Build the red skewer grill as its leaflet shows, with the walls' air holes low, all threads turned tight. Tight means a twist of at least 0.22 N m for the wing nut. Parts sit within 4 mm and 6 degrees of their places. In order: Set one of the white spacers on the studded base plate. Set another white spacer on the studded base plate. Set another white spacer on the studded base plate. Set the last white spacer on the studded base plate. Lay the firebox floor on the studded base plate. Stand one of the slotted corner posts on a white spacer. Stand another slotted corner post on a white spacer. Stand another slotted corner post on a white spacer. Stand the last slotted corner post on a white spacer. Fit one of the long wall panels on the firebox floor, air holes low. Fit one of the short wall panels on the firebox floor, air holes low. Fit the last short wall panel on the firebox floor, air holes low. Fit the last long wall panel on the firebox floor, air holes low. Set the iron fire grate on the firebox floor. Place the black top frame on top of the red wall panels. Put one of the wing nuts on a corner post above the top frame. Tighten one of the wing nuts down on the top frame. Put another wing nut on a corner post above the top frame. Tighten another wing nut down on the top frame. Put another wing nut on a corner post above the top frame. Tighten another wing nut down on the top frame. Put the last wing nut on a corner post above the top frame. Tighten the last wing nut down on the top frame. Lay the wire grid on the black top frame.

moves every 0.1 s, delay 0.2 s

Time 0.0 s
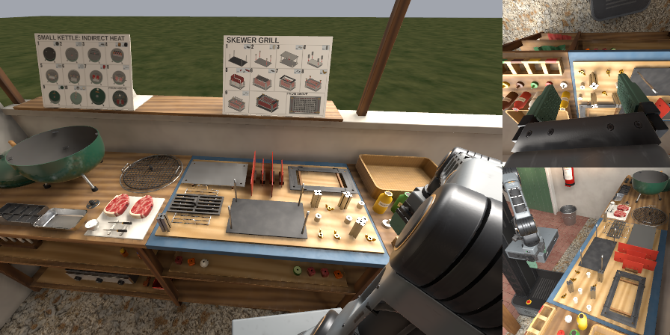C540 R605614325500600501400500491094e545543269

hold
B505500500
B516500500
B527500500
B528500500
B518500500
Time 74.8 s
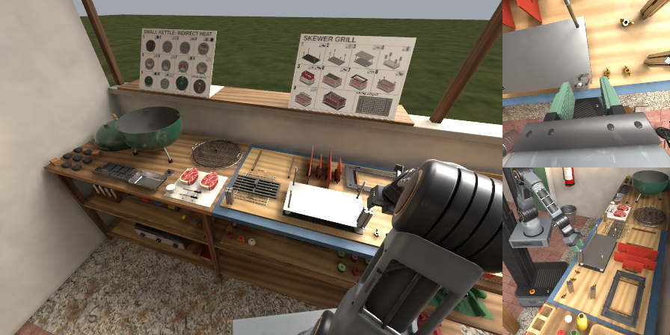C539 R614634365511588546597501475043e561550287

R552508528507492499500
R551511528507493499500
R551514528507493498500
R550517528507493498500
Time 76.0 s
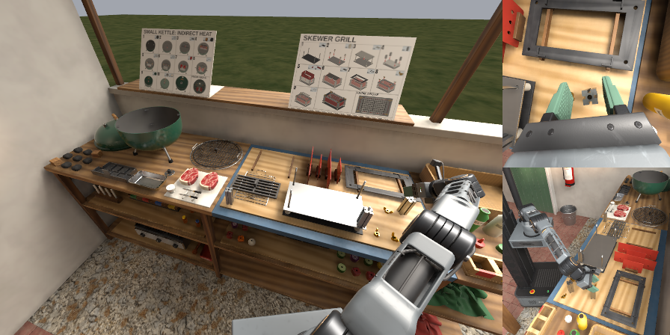C540 R664650391499576565600501501049e597601307

R500501501
hold
R499504500
R499513500500500499500
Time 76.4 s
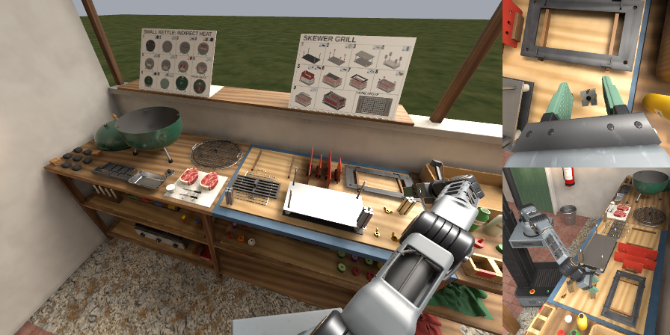C540 R664650391499576565600500501049e597601308

R499522500
R500526500
R500523500
R500512500
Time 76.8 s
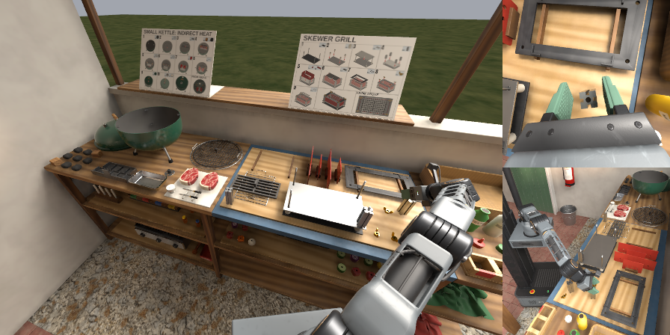C540 R663657391500576565600500501049e598603308

hold
hold
R500500500500500500460
R500500500500500500460
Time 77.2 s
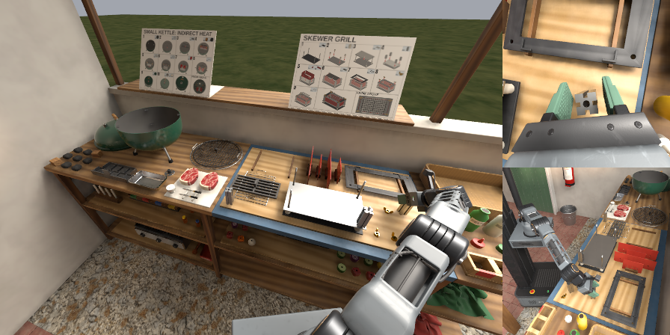C540 R663661391500576565600499501049e598605308

R500500500500500500460
R500499500500500500460
R500500500500500500462
hold
hold
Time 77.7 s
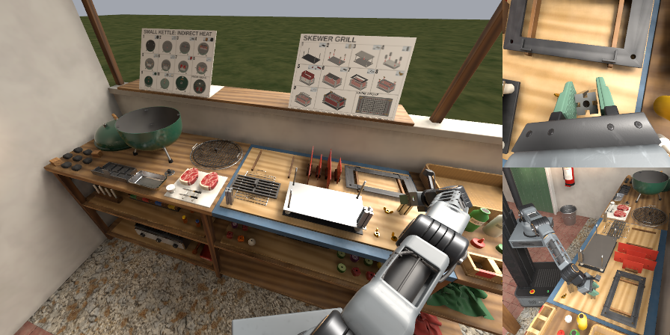C540 R664661391500576565600499501027e598605308

hold
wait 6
R496488501500501500500
R491473502500502500500
R479458505500504500500
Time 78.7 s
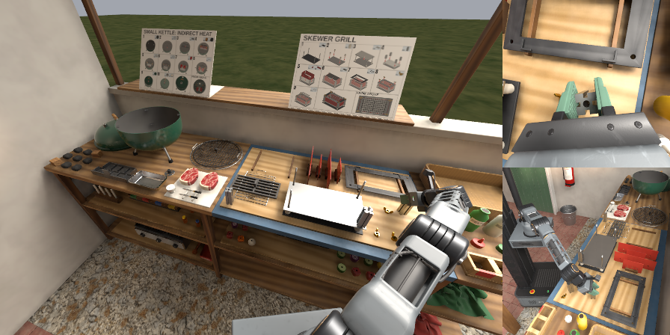C540 R663660391500576565600500500027e597603308

R468454507499506500500
R460453509499508500500
R456456509499509500500
R453459510500509500500
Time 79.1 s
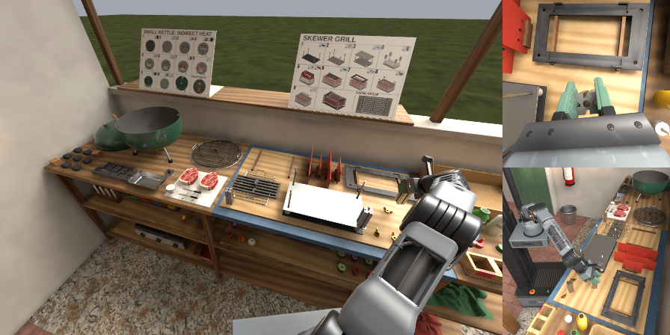C540 R651642394506576565600499492027e587581307

R451462511500509500500
R449465511500509500500
R450470511500509500500
R459482509501508500500
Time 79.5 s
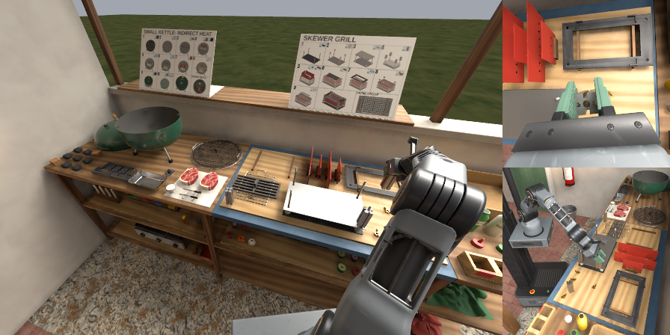C540 R630625399515576563598499478027e571564304

R471495507501506501500
R485502504500503501500
hold
hold
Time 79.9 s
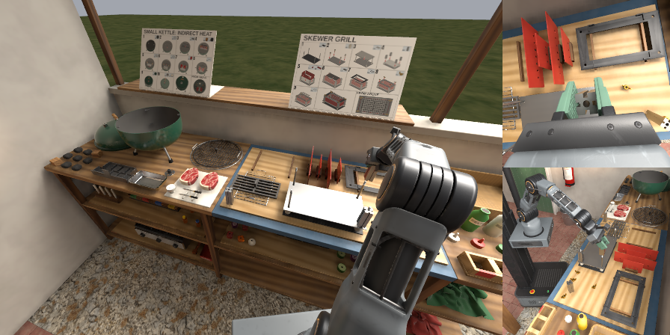C540 R617621402520576562595500469027e563558302

hold
hold
R500505499
R500510499
R501511500
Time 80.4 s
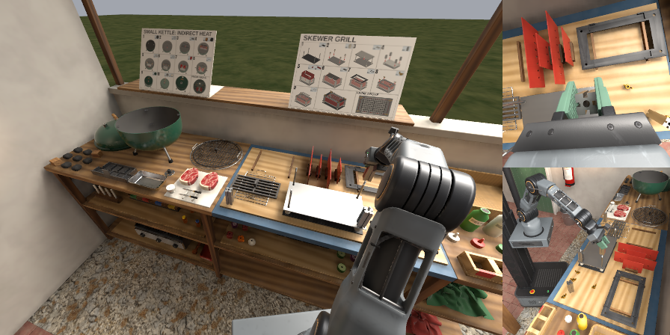C540 R617621402520576562595500470027e563559303

R501511500
R500518500
R499526500
R499534500
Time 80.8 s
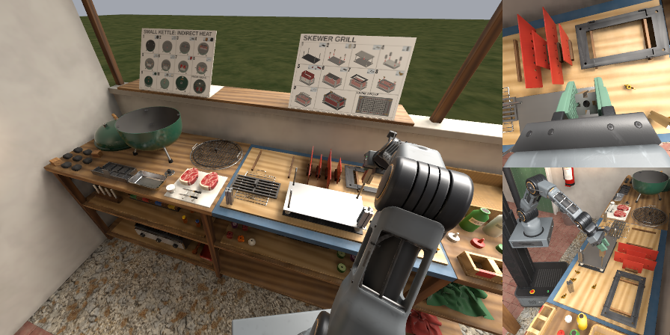C540 R617627402520576562595500470027e564560304

R500538500
R500537500
R500531500
R500521499
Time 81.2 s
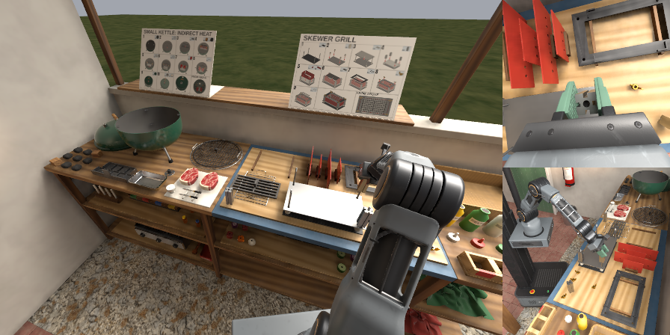C540 R617642402520576562595500470027e567565308

R501513499
hold
R500501500500500500516
hold
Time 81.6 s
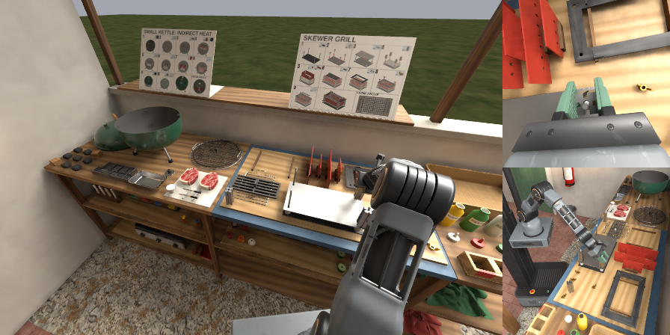C540 R617650402520576562595500469027e568567310

hold
hold
hold
hold
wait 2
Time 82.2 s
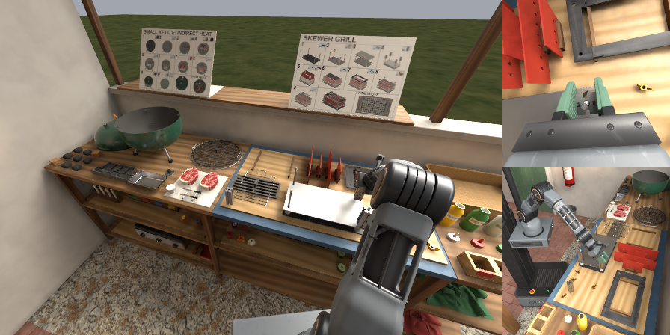C540 R617650402520576562595500469035e568567310

R500500500
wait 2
R498491493
R497482485
R500477475497496499500
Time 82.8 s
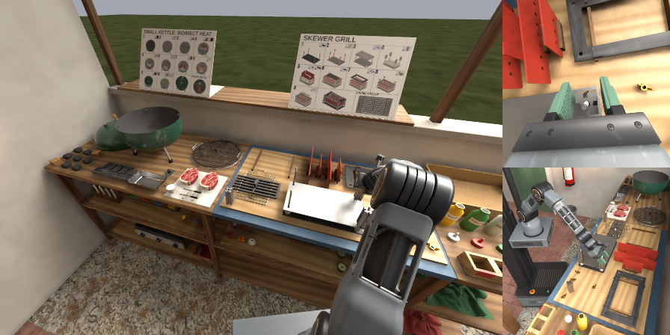C540 R617650402520576562595500469043e568566309

R508479468493492498506
R522486462488486497500
R533495459484480496500
R540502459483477496500
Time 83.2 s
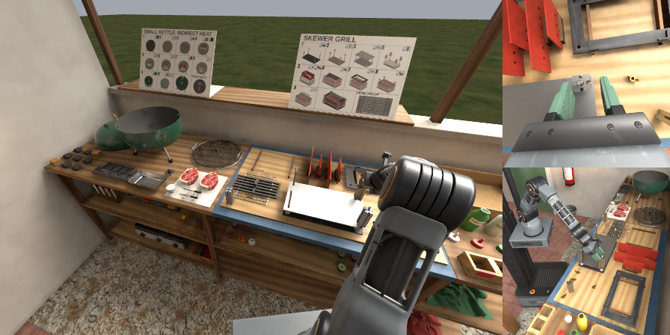C540 R619641391517579559597496477043e567559301

R542506459483475497500
R542508460484474499500
R542510461485474500500
R541514463486475501500
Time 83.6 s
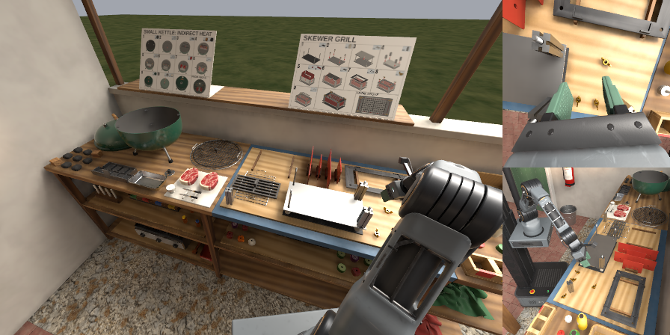C540 R635642373504591541598489514049e578565299

R537517467488477502500
R527520476492482502500
R516519485495489501500
R507511493
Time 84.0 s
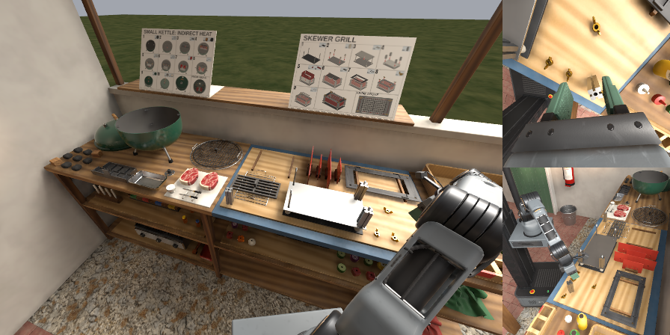C540 R652648358491597522587497549049e591578299

R503504498499499500500
R500500500
hold
hold
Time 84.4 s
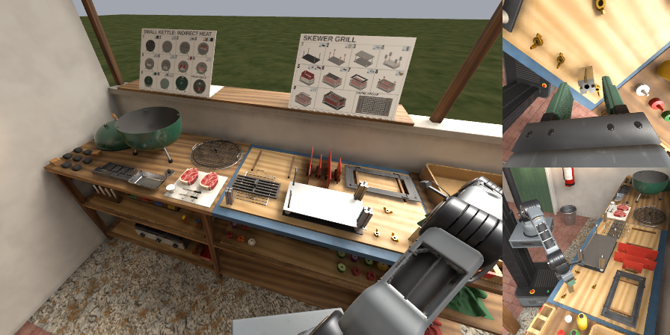C540 R655652355489598518583499555049e593581300

hold
R500511500
R500521500
R500526500
R499523500
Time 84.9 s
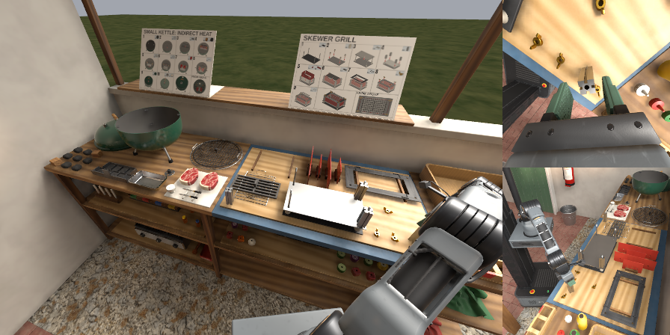C540 R655655355489598518583500555049e594582300

R499515500
hold
R500500500
R500500500500499500460
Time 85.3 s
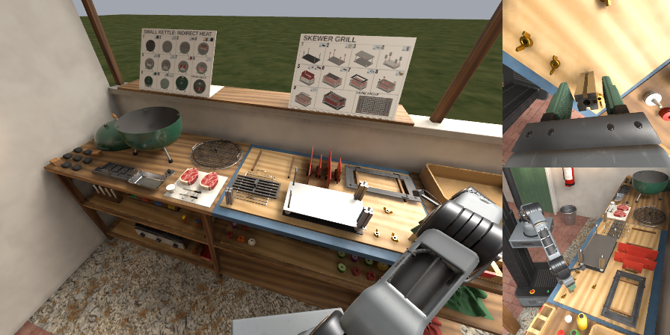C540 R655663355489598518584500555049e595585301

R500500500500499500460
R500500500500500500460
R500500500500501500460
R500500500500500500465
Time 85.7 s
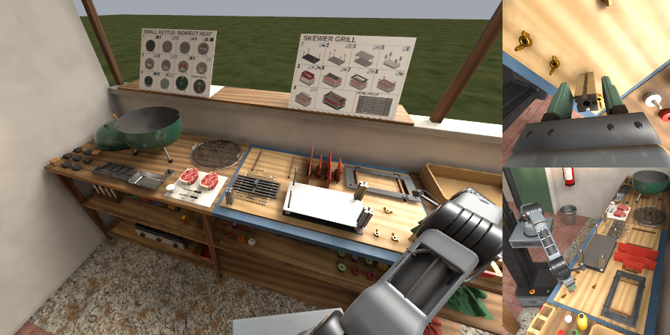C540 R655663355488598518583499556039e595585301

hold
hold
hold
hold
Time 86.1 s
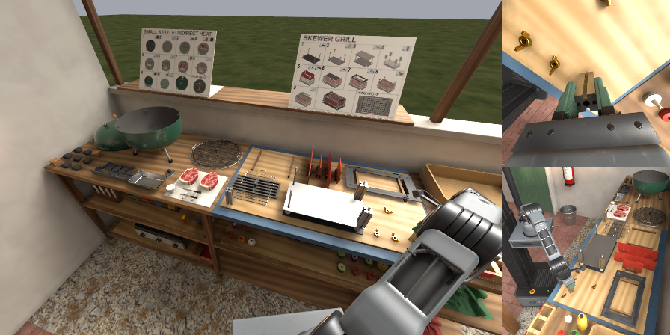C540 R655663355489598518583499556027e595585301

hold
R499487500
R498472501
R492455502500499500500
R485446504500497500500
R474446507500496500500
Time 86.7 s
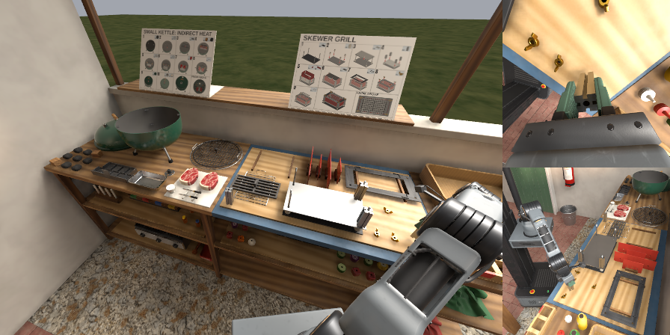C540 R653653355488598518583499556027e592580300

R463452510500494500500
R454459512500493500500
R449466513500492500500
R446473514499491500500
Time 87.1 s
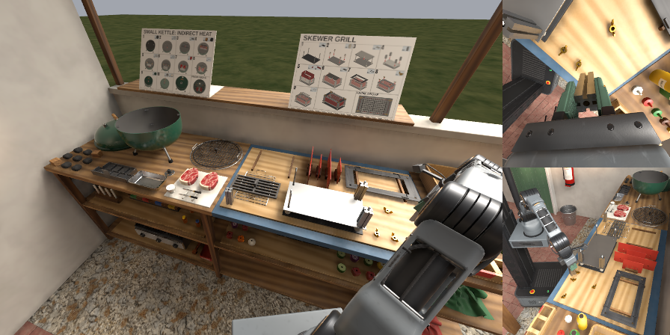C540 R639632359488598517578499563027e581566298

R443478515499490500500
R440482516500490500500
R440485516500490500500
R440488516500490501500
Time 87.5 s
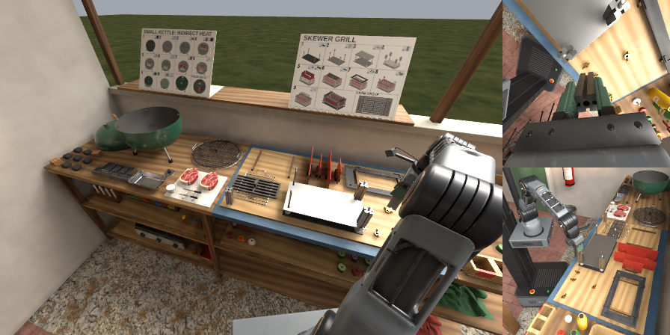C540 R615622366486598515569499573027e567556295

R440490516500490501500
R439492516500490501500
R439494516500490500500
R439496516500490500500
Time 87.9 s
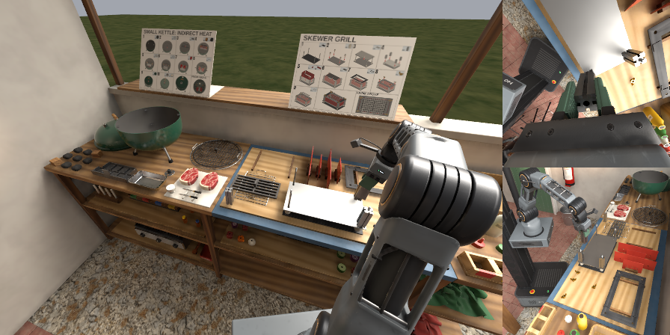C540 R589617372484598512557499582027e556551294

R439498516500490501500
R439500516500490501500
R439502516500490501500
R440504516500490501500
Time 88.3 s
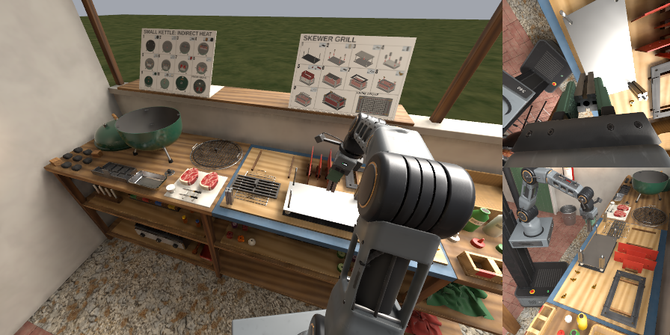C540 R562616379482598510544499590027e547550295

R443508515501491501500
R456514512501493501500
R472516508500496501500
R488511504500498501500
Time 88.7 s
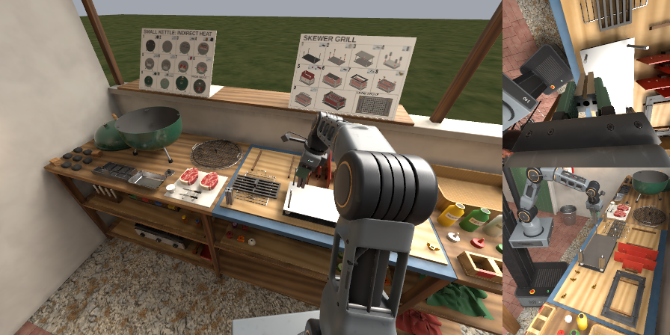C540 R539620385480598508532499595027e541551299

hold
hold
hold
R501505500
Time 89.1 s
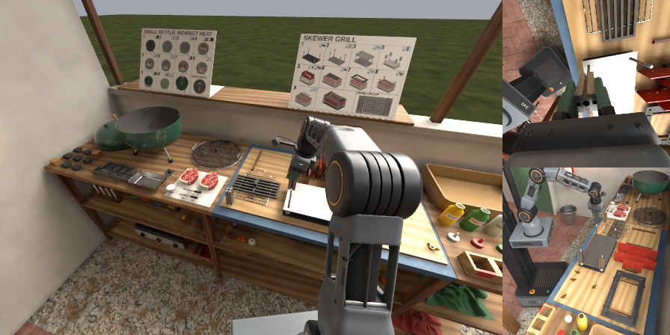C540 R536623386479598507530499595027e540552301

R502510500
R501511500
R500511500
R500517500
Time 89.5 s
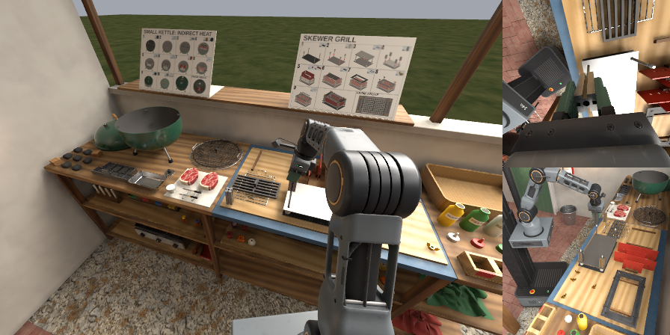C540 R536626386479598507531499595027e540553301

R501526500
R501534500
R500538500
R500537500
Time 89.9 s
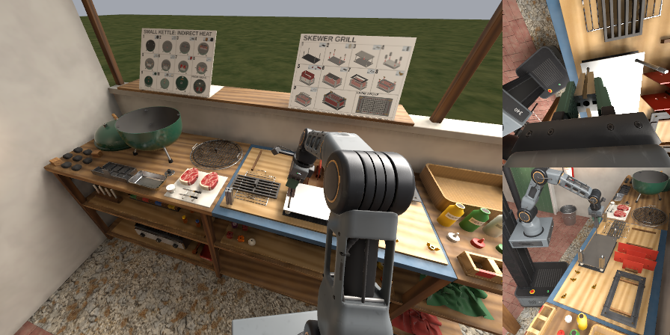C540 R536637386479598507530499595027e540555305

R500531500
R500522499500500499500
R499513499
R499505500
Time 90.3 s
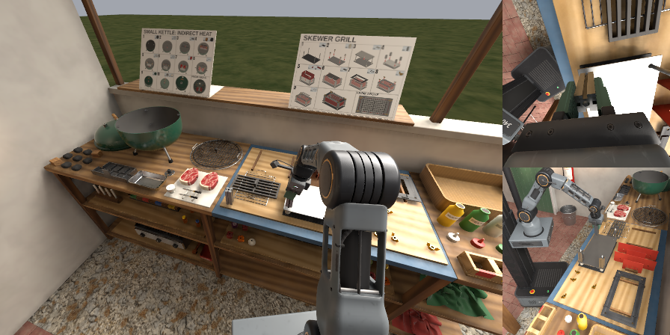C540 R536650386480598507531499595027e541558310

R500501500500500500516
hold
hold
hold
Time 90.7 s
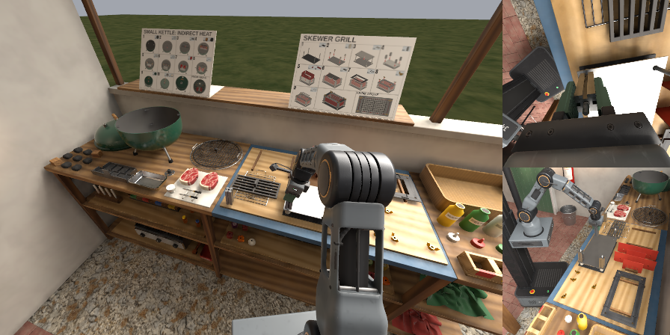C540 R536652386480598507531499595028e541559310

hold
R500500500
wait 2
R502487499
R501475499500500501506
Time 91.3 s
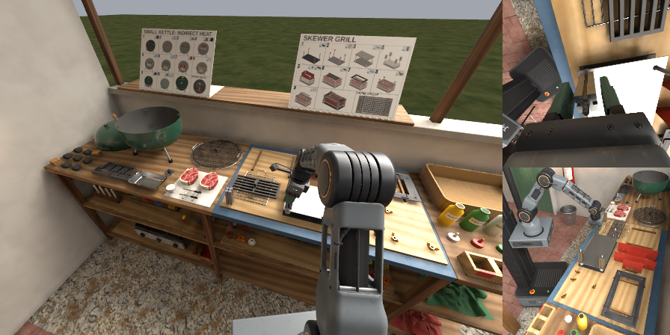C540 R536652386480598507531499595043e541559310

R484472504501499505500
R463478509501498509500
R447487513502497511500
R440494515503497512500
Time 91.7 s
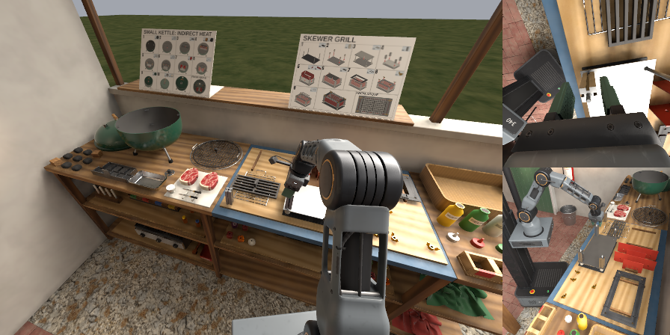C540 R529642388473596508529500596048e539557308

R436500516503497513500
R436503516503497513500
R437505515504497513500
R438507515504497513500
